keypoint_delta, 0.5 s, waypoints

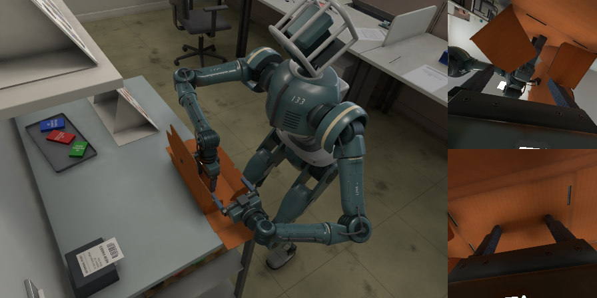R -4 968 822, -2 100 -1, -51 0 86, 90. L 78 890 721, -50 9 86, -84 19 -51, 109. Base. Camera 983, 5 70 72, 100 -7 0

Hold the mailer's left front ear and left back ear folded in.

R502511502504501498499501505 L493515497505485502491519494 B500500500
